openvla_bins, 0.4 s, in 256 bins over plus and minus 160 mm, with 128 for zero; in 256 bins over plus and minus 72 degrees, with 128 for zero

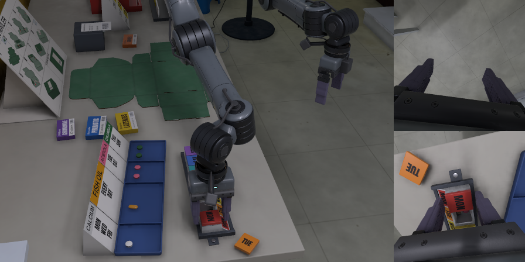R 31 193 1134, 0 81 59, -99 10 -13, 59. L 379 -113 1414, 0 81 59, 61 -47 64, 94. Base. Camera 1669, 0 -81 -59

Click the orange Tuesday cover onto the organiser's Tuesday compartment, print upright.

151 122 105 128 104 110 160 128 128 128 128 128 128 255 128 128 128
